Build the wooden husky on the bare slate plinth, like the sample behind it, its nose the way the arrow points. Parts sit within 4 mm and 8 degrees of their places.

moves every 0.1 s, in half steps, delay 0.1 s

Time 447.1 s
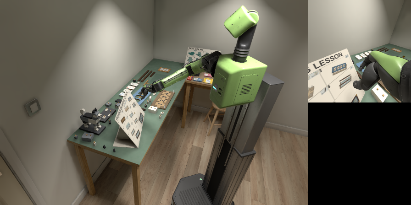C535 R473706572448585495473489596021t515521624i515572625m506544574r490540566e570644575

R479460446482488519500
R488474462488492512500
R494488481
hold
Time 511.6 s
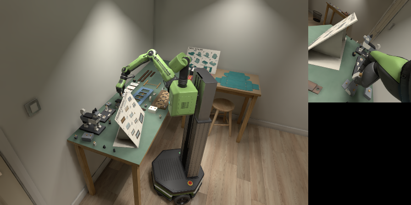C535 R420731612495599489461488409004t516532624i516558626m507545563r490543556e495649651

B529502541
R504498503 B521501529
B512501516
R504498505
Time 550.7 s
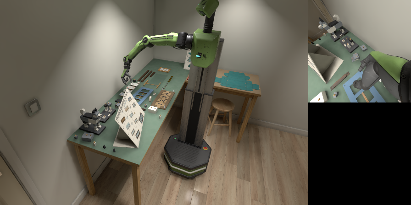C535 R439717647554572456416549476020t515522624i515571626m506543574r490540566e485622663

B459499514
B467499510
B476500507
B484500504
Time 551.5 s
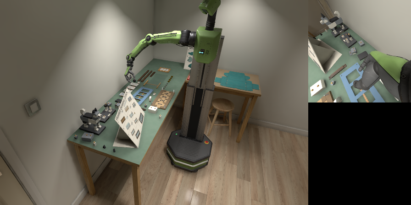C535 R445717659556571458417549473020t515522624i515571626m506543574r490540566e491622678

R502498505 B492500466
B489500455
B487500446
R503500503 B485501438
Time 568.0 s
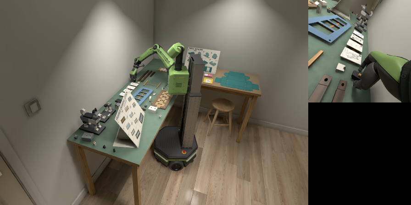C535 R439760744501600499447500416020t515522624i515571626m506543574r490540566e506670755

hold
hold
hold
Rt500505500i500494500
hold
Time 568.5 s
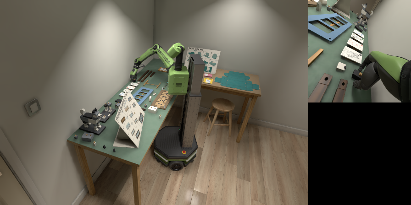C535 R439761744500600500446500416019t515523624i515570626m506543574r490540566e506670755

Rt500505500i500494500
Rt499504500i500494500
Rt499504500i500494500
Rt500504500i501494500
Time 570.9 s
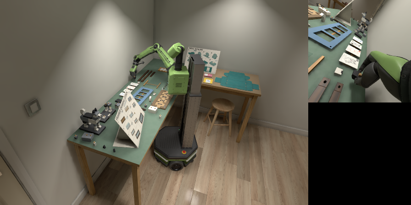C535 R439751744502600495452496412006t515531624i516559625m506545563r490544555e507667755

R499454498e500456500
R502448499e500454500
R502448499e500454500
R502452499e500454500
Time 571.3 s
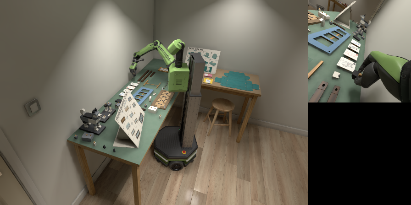C535 R439741744502600495452496412006t515531624i516559625m506545563r490544555e507660754

R502452499e500454500
R502452499e500454500
R500460500e500456500
R502474499e498466501
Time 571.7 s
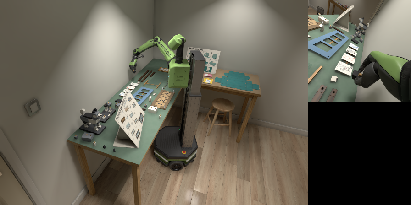C535 R439731744502600495452496412006t515531624i516559625m506545563r490544555e507649754

hold
hold
hold
R498498501
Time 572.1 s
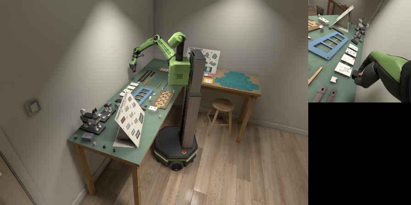C535 R440729744502600495452496413006t515531624i516559625m506545563r490544555e507645755

hold
B499500499
B496500492
B490500480
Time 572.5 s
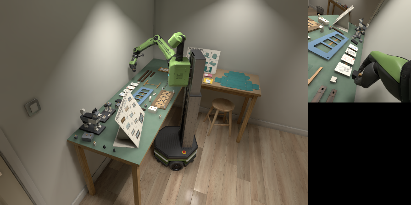C535 R440729745502600495451497413006t515531624i516559625m506545563r490544555e508645755

B484501464
R505498503 B479501448
B474502436
B469502427
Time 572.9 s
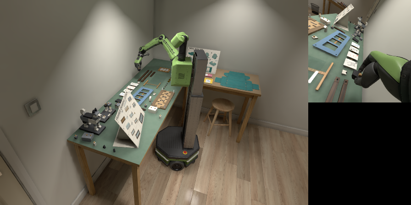C535 R457729756501600495444497417006t515531624i516559625m506545563r490544555e521645759

B466503419
R503498500 B464504414
R503498500 B463504412
R501498498500502500500 B462504414
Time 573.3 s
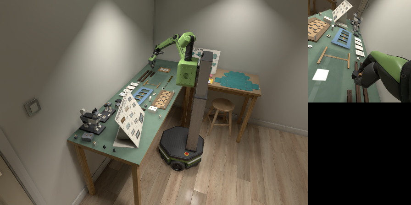C535 R498729776500600495427496432006t515531624i516559625m506545563r490544555e559645765

B463504417
B465504422
B469504430
B472504440
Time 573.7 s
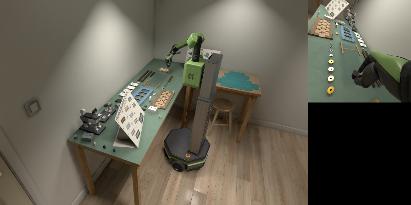C535 R551729788499600494412496453006t515531624i516559625m506545563r490544555e613645760

B477503452
R496500499 B482503466
B488502478
R494500499500498498500 B494502491
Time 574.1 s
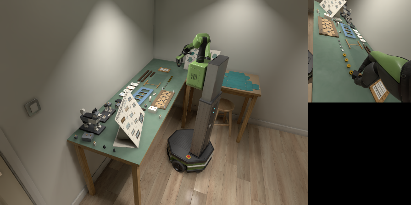C535 R575729788498600495407496463006t515531624i516559625m506545563r490544555e631645754

R494500499
hold
hold
hold
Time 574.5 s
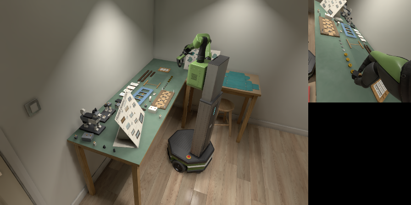C535 R575729788499600495407497463006t515531624i516559625m506545563r490544555e634645753

R500476508498506500500 B500500500
R496450520496512499500
R494424527494516499500
R496410528492518498500
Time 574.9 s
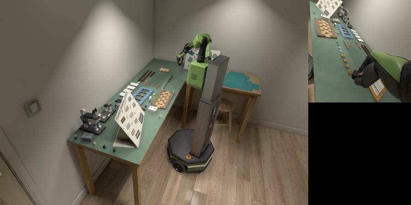C535 R575722790499600493405496468006t515531624i516559625m506545563r490544555e634644752

R499402526490520498500
R501400523490522500500
R504398521490522500500
R507398516490520500500
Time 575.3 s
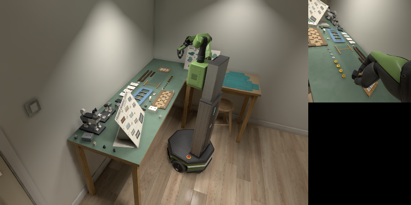C535 R574702796497599486402495483006t515531624i516559625m506545563r490544555e633638750

R510398510490520500500
R511404506490520500500
R509424504494516501500
R506450501496510501500t502512497
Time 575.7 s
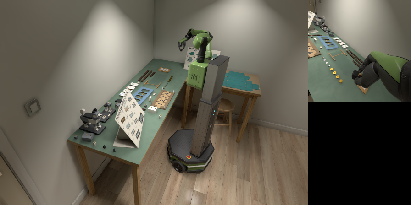C535 R577681798495598480400495498006t515531624i516559625m506545563r490544555e633632747

R504476501
hold
hold
hold
R498500498
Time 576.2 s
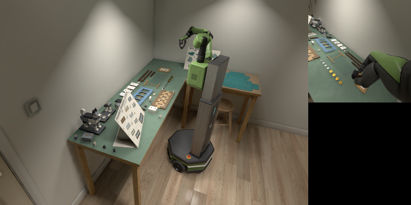C535 R577676798494597479400494501006t516531624i516559625m506545563r490544555e634631746

hold
B498500497
B494500491
B489500483
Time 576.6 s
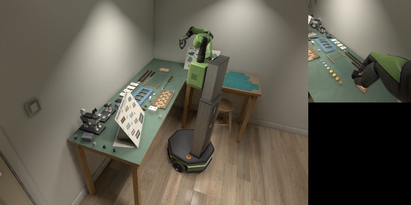C535 R579676798494597478400494502006t516531624i516559625m506545563r490544555e636631745

B484500476
R506498499 B479500471
B475501465
B472501459
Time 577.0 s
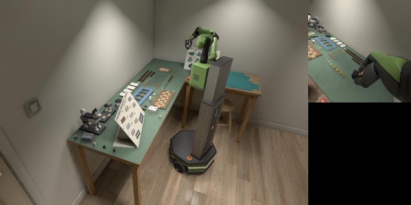C535 R601676794492597479401494511006t516531624i516559625m506545563r490544555e652631737

R502498498 B468501453
B464502447
R502498498500502500500 B460502440
B457502435
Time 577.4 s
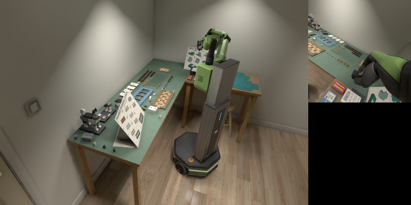C535 R633676786489597480403494524006t516531624i516559625m506545563r490544555e672631724

R502498498500500500500 B454503431
B452503425
B449504423
B448504421
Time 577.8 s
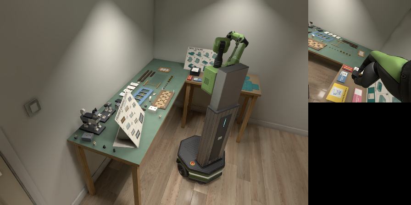C535 R680676763485597483411494544006t516531624i516559625m506545563r490544555e704631696

B446504418
B445504417
R497498499 B444505415
B444505414
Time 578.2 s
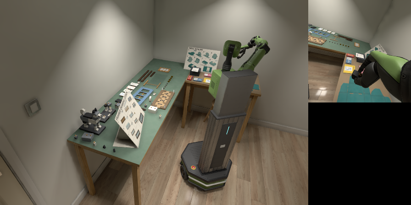C535 R727676726481597487424494565006t516531624i516559625m506545563r490544555e734631655

B443505414
B443505416
B445505417
B446505418
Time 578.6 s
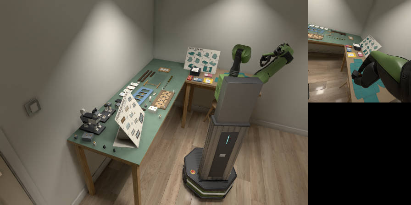C535 R765676675479597492443494582006t516531624i516559625m506545563r490544555e754631605

B447505421
B449504424
B452504428
B454504431
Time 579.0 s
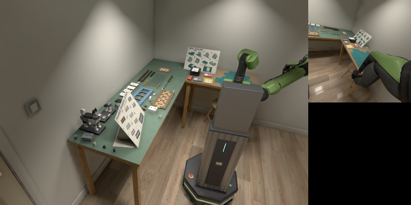C535 R788676621477597498464494593006t516531624i516559625m506545563r490544555e760631555

B456504436
B459503442
R496498503 B463503448
B467502453
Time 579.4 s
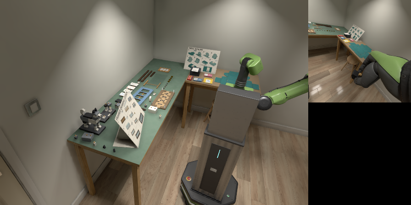C535 R796676573477597502484494598006t516531624i516559625m506545563r490544555e756631513

R498500506 B471502460
B475501467
B479501473
B483501479
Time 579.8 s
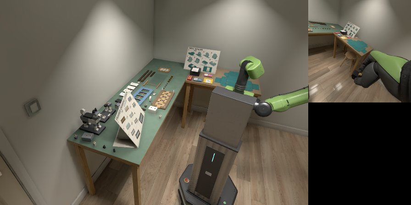C535 R796676542478597505496494600006t516531624i516559625m506545563r490544555e748631485

B487501483
R499500504 B492501490
hold
hold
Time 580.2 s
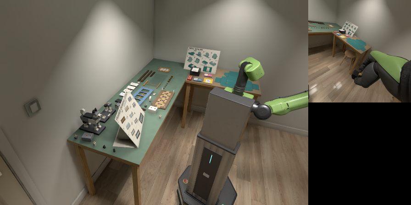C535 R794676531478597506500494600006t516531624i516559625m506545563r490544555e743631474

hold
hold
hold
hold
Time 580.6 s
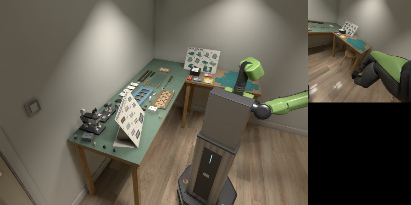C535 R794676532478597506500494600006t516531624i516559625m506545563r490544555e743631475

hold
hold
B500500500
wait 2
R500500502
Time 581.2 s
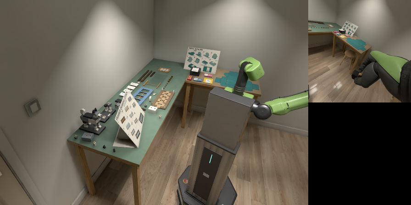C535 R795676531478597506501494600006t516531624i516559625m506545563r490544555e743631474

hold
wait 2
B497500500
B493500500
B487500500
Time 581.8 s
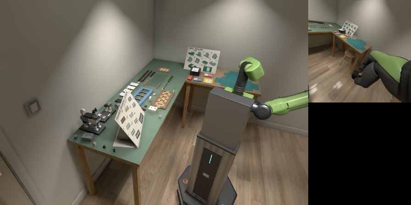C535 R794676531478597506501494600006t516531624i516559625m506545563r490544555e743631474

R497498497500500500500 B482500502
R498498498 B477500503
B472500504
B467499504
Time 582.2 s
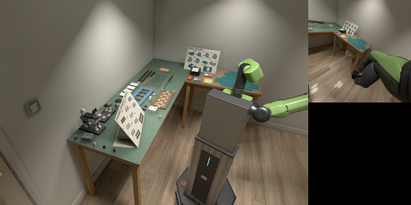C535 R790676522478597506502495600006t516531624i516559625m506545563r490544555e738631467

B462499504
B458499503
B454499501
Rt500512497i501490497 B450499500
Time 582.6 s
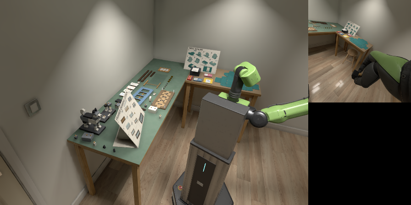C535 R780676508478597506502495600006t516531624i516559625m506545563r490544555e729631454

B445499499
B441499497
B439499496
B436499495
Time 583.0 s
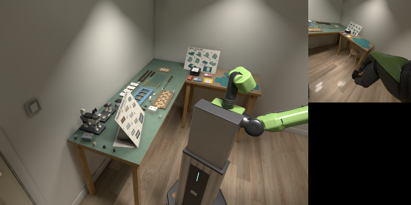C535 R765676489478597506503495600005t515532624i516560626m506545563r490544555e714631436

B433499494
B430500493
B428500493
B426500494
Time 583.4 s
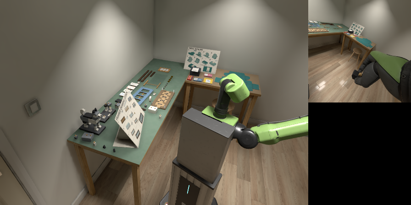C535 R748676464478597506505495600005t515532624i516560626m506545563r490544555e696631412

B425500494
B425500493
B424500494
B423500494
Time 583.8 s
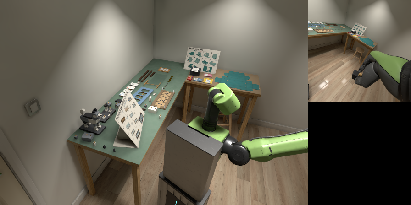C535 R725676433479597507506495600005t515532624i516560626m506545563r490544555e670631379

B423500493
B424500493
B425500494
B426500494
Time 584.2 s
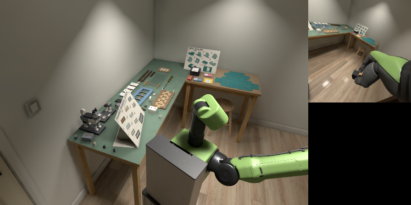C535 R707676409479597507508494600005t515532624i516560626m506545563r490544555e654631359

B428500494
B430500494
B432500494
B434500494
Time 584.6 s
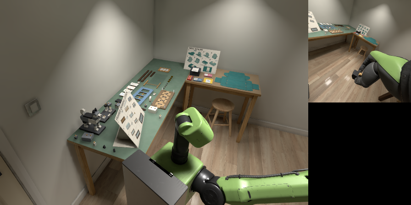C535 R687676383479597507509494599005t515532624i516560626m506545563r490544555e633631334

B437500495
B440500495
B445500495
B448500495
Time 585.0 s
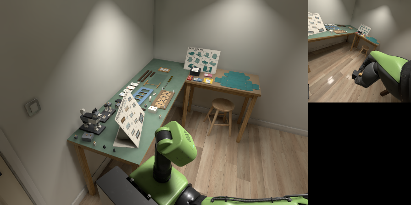C535 R669676361479597508511494599005t515532624i516560626m506545563r490544555e614631312

B452500496
B456500497
B461500497
B465500497
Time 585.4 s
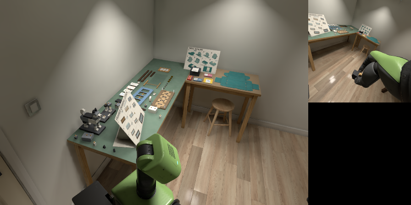C535 R656676345479597508512494599005t515532624i516560626m506545563r490544555e600631296

B470500497
B475500498
B481500498
B486500499
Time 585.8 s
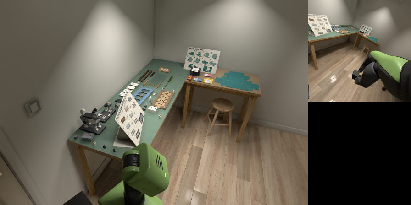C535 R647676335479597508513494599005t515532624i516560626m506545563r490544555e591631286

B491500500
hold
B498500505
B498500513
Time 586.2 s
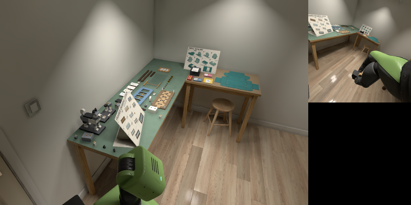C535 R645676332479597508513494599005t515532624i516560626m506545563r490544555e587631282

B496500522
R498498502 B494500530
B492500538
R498498502 B490500546
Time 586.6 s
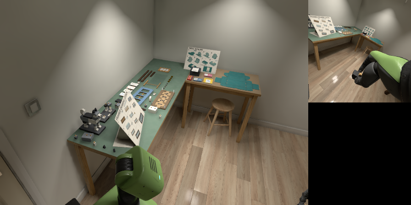C535 R643676342478597507506494600005t515532624i516560626m506545563r490544555e588631287

B488500553
R497500503 B487499560
B486499566
B485499571
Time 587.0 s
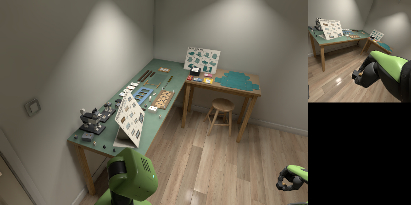C535 R633676366478597503490494599005t515532624i516560626m506545563r490544555e589631301

B484499575
B483499578
B482499581
B482499584
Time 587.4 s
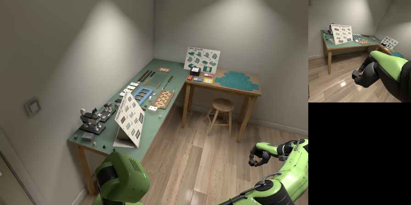C535 R615676394478597498468495595005t515532624i516560626m506545563r490544555e586631321

B482499585
R499500502 B482499584
B482499583
B482499581
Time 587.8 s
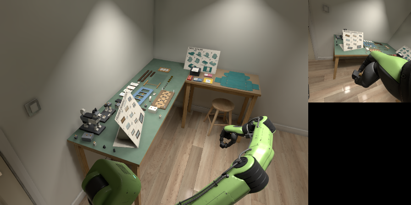C535 R587676421479597492445495584005t515532624i516560626m506545563r490544555e578631342

B483499578
B484499574
B485499569
B486499564
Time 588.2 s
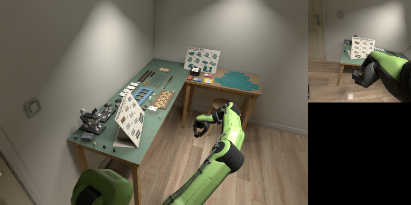C535 R554676439481597487426495567005t515532624i516560626m506545563r490544555e562630362

B488499557
R502500499 B490499550
B491499542
R503500501 B492499534
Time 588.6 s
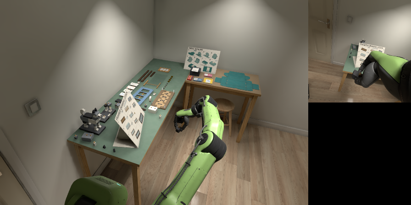C535 R534676445483597485418495556005t515532624i516560626m506545563r490544555e554631370

B494499526
B496500517
R502500499t502511496i502488496 B498500508
hold
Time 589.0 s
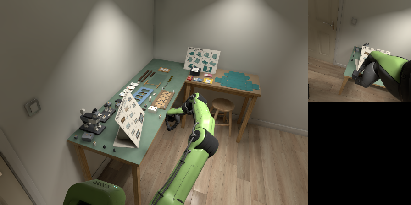C535 R524676447484597484414495550005t515532624i516560626m506545563r490544555e547631375

hold
hold
hold
hold
B502500501
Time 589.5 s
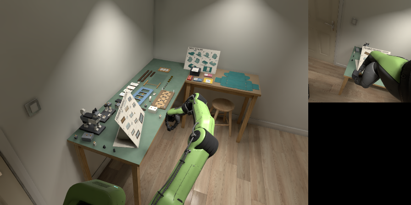C535 R524676447484597484414494551005t515532624i516560626m506545563r490544555e547631375

B508500502
B515500504
B523500506
B530500508
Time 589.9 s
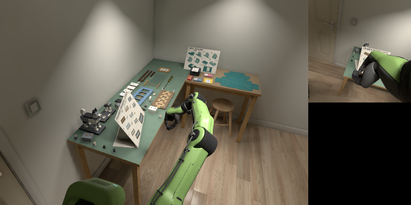C535 R522676450484597484414494550005t515532624i516560626m506545563r490544555e546631378

B537500510
B543501512
B549501513
B555501513
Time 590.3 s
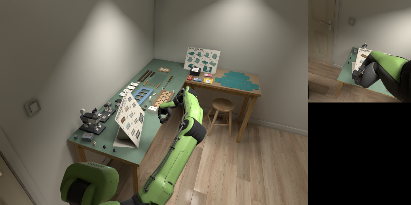C535 R512676465485597484412494548005t515532624i516560626m506545563r490544555e538631393

B559501513
B563501515
B567501515
B570501516
